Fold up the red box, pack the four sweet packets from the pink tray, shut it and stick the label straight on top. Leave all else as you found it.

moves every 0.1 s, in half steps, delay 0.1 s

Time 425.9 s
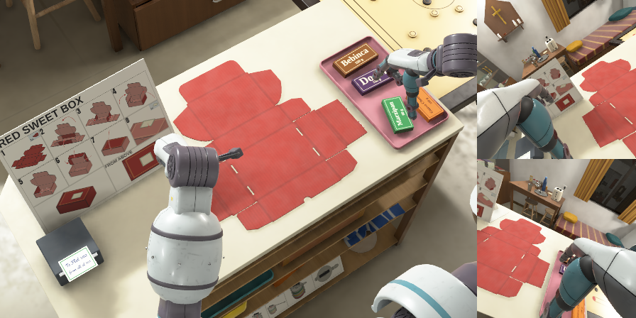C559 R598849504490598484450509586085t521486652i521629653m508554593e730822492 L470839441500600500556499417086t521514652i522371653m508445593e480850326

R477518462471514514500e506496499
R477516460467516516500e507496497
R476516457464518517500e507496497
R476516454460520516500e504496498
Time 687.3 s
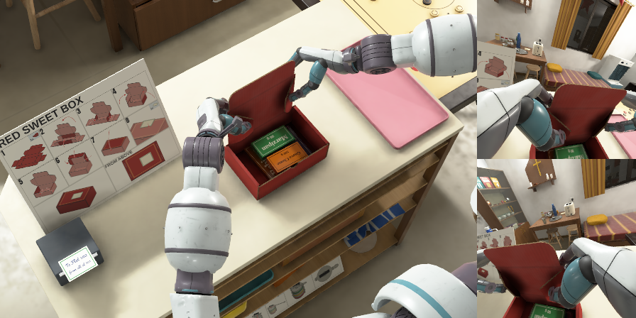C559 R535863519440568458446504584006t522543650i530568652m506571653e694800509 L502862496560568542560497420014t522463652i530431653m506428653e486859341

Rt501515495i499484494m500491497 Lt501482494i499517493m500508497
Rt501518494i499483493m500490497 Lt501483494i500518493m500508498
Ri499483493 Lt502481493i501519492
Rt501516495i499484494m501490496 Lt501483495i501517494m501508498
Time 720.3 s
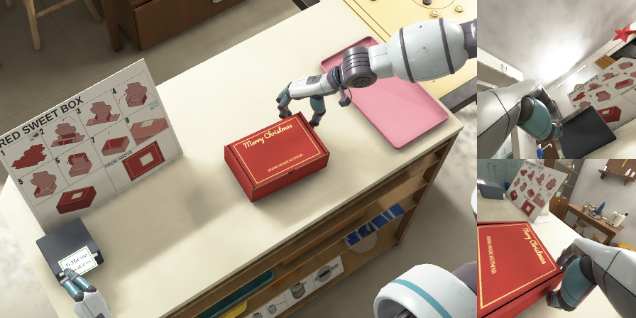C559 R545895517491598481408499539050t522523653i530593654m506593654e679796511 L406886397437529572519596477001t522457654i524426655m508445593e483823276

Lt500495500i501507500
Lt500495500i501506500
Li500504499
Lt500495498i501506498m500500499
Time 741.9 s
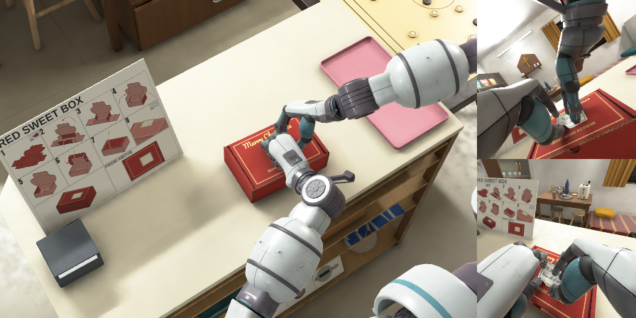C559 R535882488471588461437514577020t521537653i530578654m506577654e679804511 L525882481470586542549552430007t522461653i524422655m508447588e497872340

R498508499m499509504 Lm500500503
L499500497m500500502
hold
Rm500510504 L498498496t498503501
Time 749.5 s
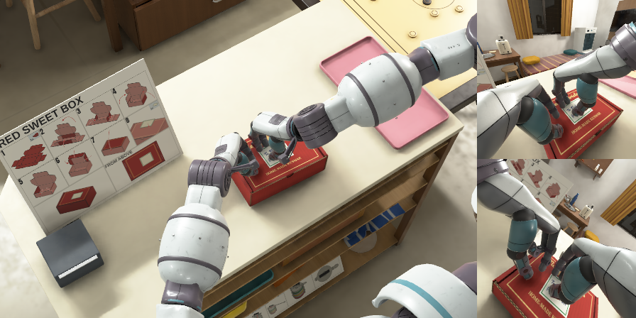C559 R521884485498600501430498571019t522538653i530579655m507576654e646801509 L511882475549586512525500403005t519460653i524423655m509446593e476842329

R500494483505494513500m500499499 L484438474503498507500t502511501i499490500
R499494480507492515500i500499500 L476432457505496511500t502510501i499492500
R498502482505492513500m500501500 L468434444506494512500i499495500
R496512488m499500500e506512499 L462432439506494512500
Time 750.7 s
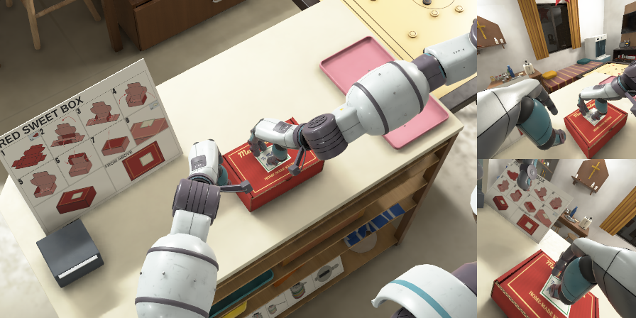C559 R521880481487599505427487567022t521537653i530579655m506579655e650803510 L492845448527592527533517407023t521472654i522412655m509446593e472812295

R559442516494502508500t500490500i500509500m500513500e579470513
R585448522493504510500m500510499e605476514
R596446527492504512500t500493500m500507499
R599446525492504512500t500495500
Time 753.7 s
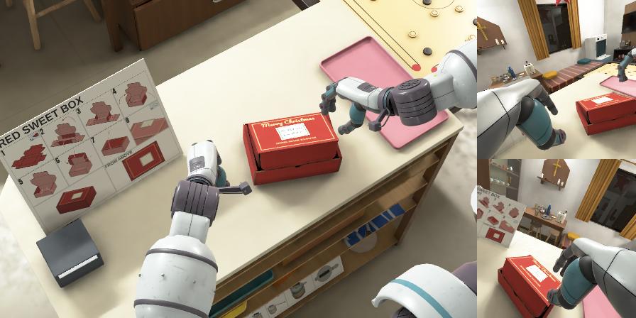C559 R558856489477597503449485584041t521528653i530589655m506588654e691792510 L492845447527593527532517407023t521472654i522412655m509446593e472812295

R408544468515524479500e299512510
R418546470514524480500e318516496
R430542471510522482500e348518485
R458542473504518488500e398524483 L500498500
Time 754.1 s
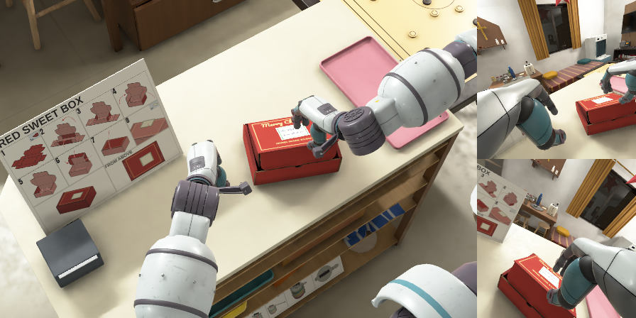C559 R542864484491599514461484591041t521528653i530589655m506588654e656795511 L492845447527592527532517407023t521472654i522412655m509446593e472812295

R484542477500514493500e440526488
R501534484499510497500
R504520488498506499500
R500508493
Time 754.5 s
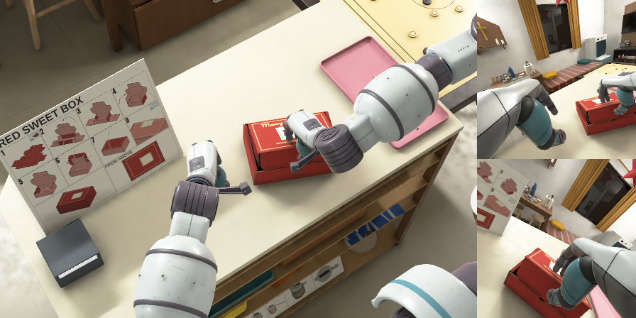C559 R540871480495599513467486593041t521528653i530589655m506588654e647800509 L492845447527592527532517407023t521472654i522412655m509446593e472811294

hold
hold
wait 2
R500502500
R501504498
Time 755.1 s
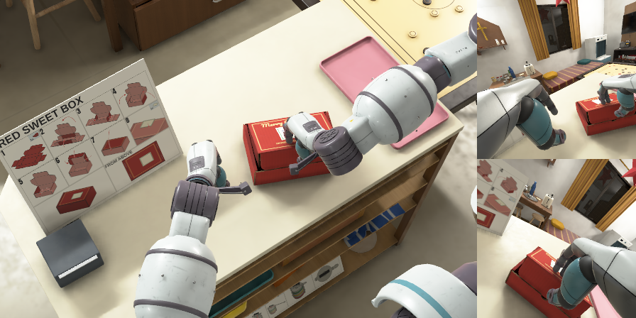C559 R540872479496599513467486594041t521528653i530589655m506588654e647800509 L492845447527592527532518407023t521472654i522412655m509446593e472811294

R499508497498500499500
R501510496
R501512496
R502512494497500501500
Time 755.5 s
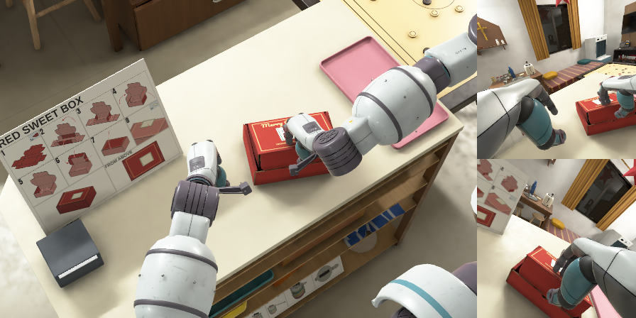C559 R540873479496599513467487594041t521528653i530589655m506589654e647801509 L492845447527592527532518407023t521472654i522412655m509446593e472811294

R501512496
R501512496
R501512496498500499500
R501512496497500498500
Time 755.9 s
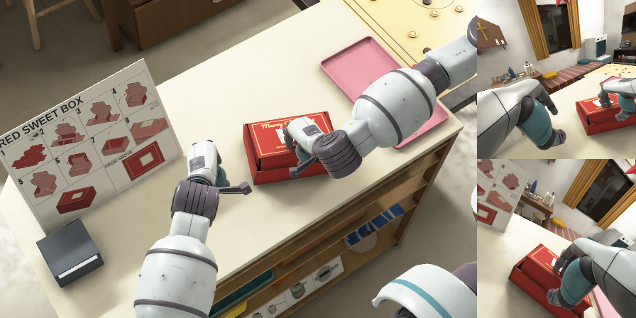C559 R540875478496599511467488594041t521528653i530589655m506589654e647803509 L492845447527592527532518407023t521472654i522412655m509446593e472811294

R501512496496500499500
R501512496496500499500m500500501e500502500
R502512497494500498500
R501512498
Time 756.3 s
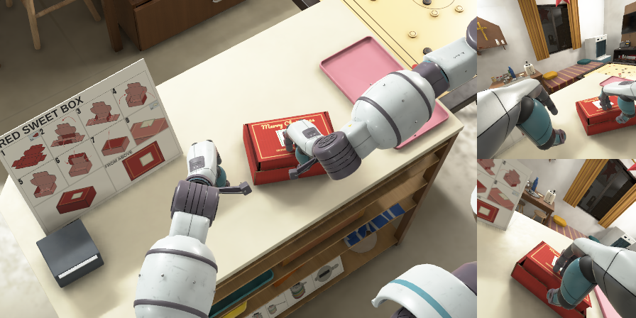C559 R541878477497600509467491594041t521528653i530589655m506589655e647804509 L492845447527592527532517407023t521472654i522412655m509446593e472812294

R501512498497500498500
R499512497497500498500
R499512497496500499500m500500499
R499512497496500499500
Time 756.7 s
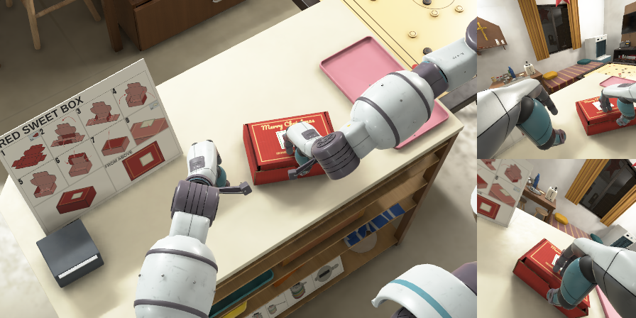C559 R541880476498600506467494594041t521528653i530589655m506589655e647806508 L492845447527592527532518407023t521472654i522412655m509446593e472812294

R501514498496500499500
R501512498496500499500
R501514498496500499500
R500512500497500498500
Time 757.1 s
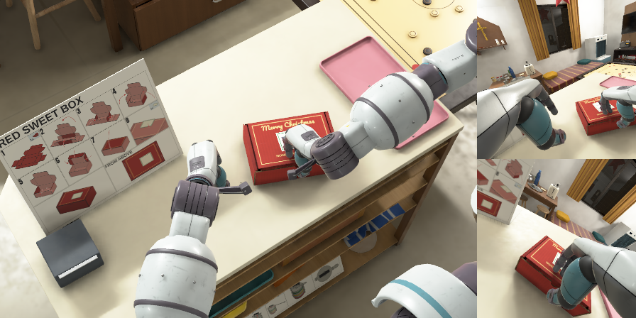C559 R541882476498600503467497594041t521528653i530589655m506589654e648807508 L492845447527592527532518407023t521472654i522412655m509446593e472812294

R500514500497500498500i499499500
R500512500497500498500
R501512498e500500500
R501510498497500498500
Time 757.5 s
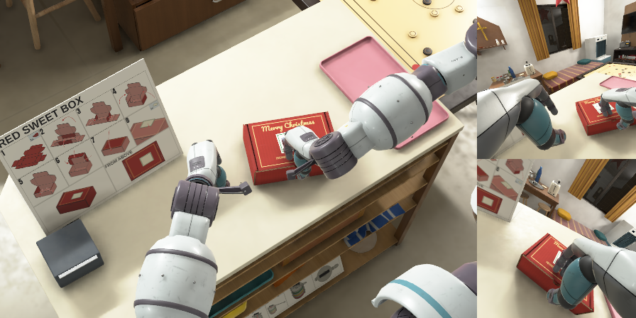C559 R541884476500600501467499594041t521528653i529588655m506589654e647808508 L492845447527592527532518407023t521472654i522412655m509446593e472811294

R500500500500500500500
hold
hold
Ri501500500
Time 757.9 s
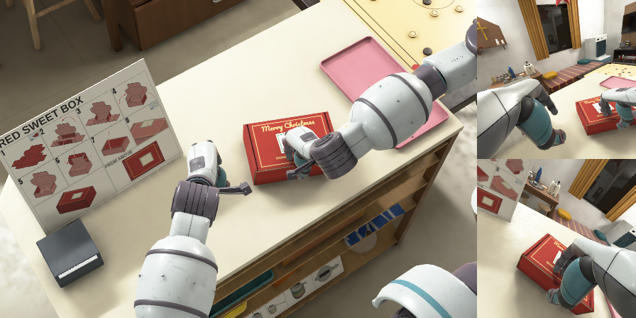C559 R541884476499600501467499594041t521528653i529588655m506589654e647808508 L492845447527592527532517407023t521472654i522412655m509446593e472811294

hold
hold
R501498498
R501494498
R500488500
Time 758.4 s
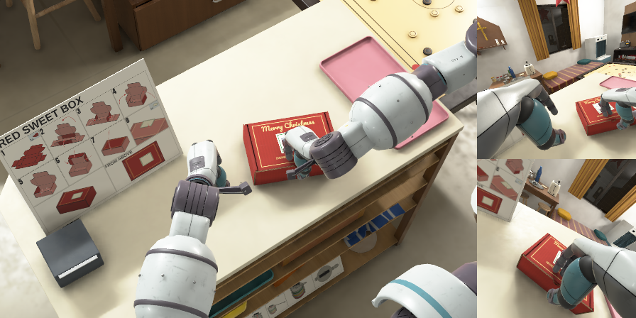C559 R541884475499600501467499594041t521528653i530588655m506589654e648808508 L492845447527592527532518407023t521472654i522412655m509446593e472811294

R499480502
R500466500
R502452501
R500442500
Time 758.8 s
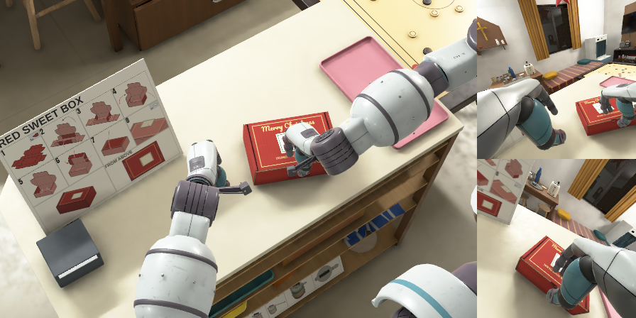C559 R541878476499600501467499594041t521528653i530588655m506589654e648805509 L492845447527592527532518407023t521472654i522412655m509446593e472811294

R502438501e504464505
R511440502499498502500e517462507
R523442509499494504500
R554454517500490507500
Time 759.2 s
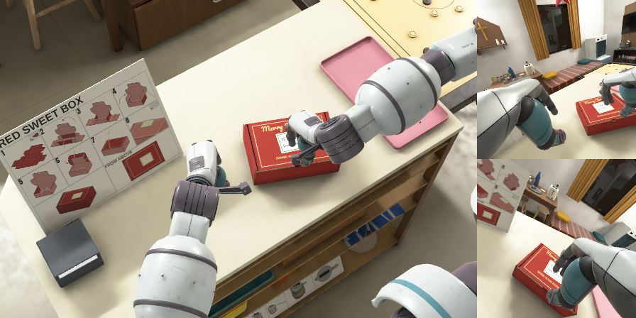C559 R543865476498600501466498594041t521528653i530588655m506589654e652798510 L492845447527592527532518407023t521472654i522412655m509446593e472811294

R578460527500484510500
R597466533498482513500e654480509
R603468534500480514500e671480499
R603470534499480516500e681486484
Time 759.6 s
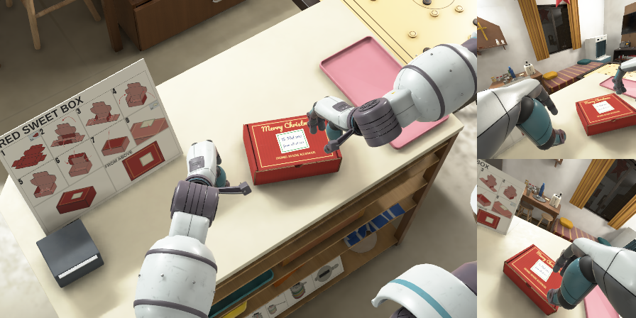C559 R560858482489599501455495589041t521528653i530588655m506589654e681794512 L492845447527592527532518407023t521472654i522412655m509446593e472812294

R600470535499480516500e687490468
R600470535499480516500e688490452
R602470536500478514500e685490436
R602472536500478514500e681492421
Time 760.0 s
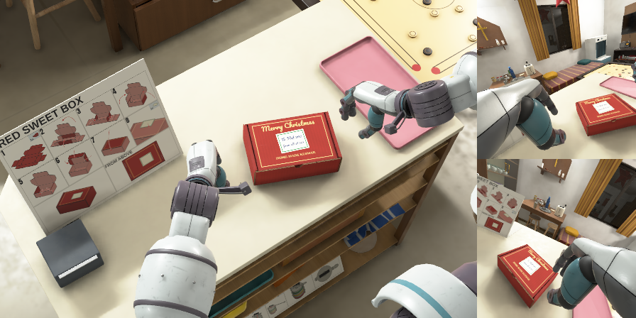C559 R580852489479598499443489582041t521528653i530588655m506589654e718792502 L492845447527592527532518407023t521472654i522412655m509446593e472811294

R595472534499480516500e666494410
R576480528498486513500e627494422
R550486520499490509500
R524494511
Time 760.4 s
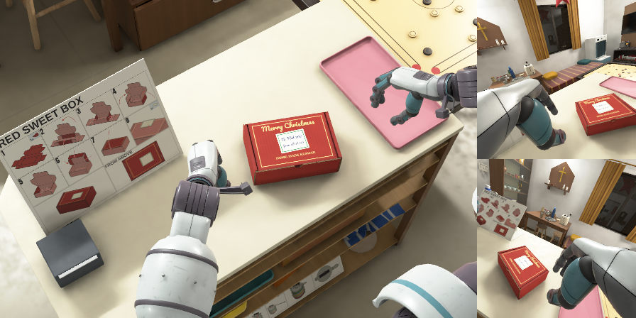C559 R596847494471596496436483575041t521528653i530588655m506589654e744791487 L493845447527592527532518407023t521472654i522412655m509446593e472811294

R505500506499498502500
R499502502
hold
hold
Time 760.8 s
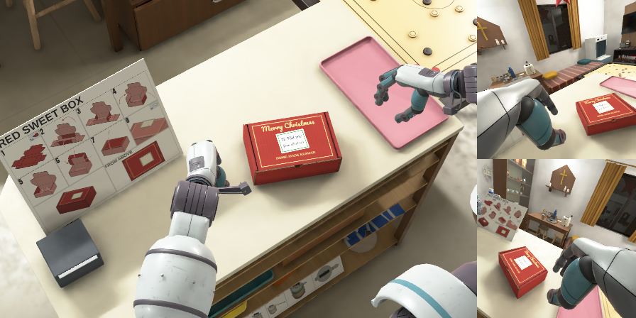C559 R596847495470595495435483574041t521528653i530588655m506589654e746791486 L492845447527592527532517407023t521472654i522412655m509446593e472811294

hold
hold
hold
hold
hold
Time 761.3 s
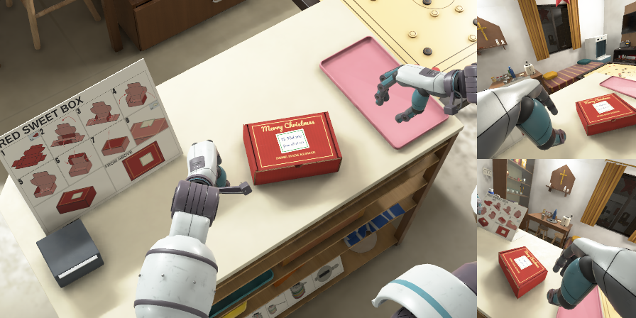C559 R596847494470595495435483574041t521528653i530588655m506589654e746791486 L492845447527592527532518407023t521472654i522412655m509446593e472811294

hold
hold
hold
hold
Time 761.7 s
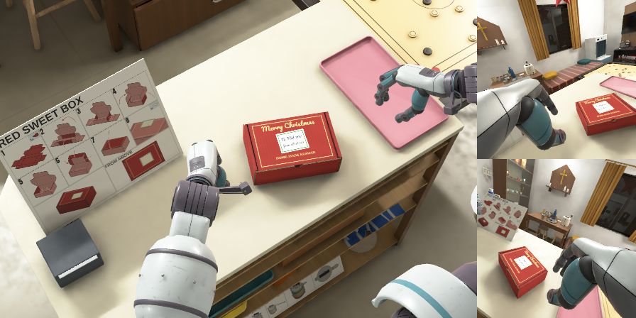C559 R596847494470595495435483574041t521528653i530588655m506589654e746791486 L492845447527592527532518407023t521472654i522412655m509446593e472811294

hold
hold
hold
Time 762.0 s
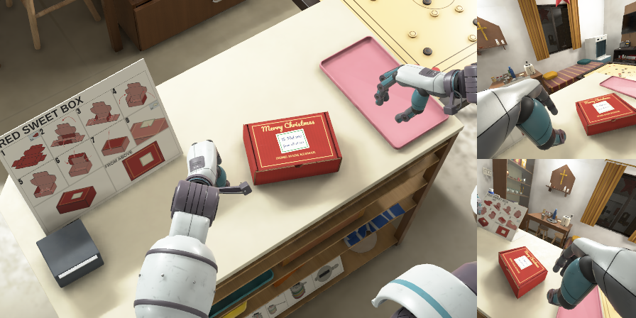C559 R596847494470595495435483574041t521528653i530588655m506589654e746791486 L492845447527592527532518407023t521472654i522412655m509446593e472811294

hold
hold
hold
hold
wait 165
done
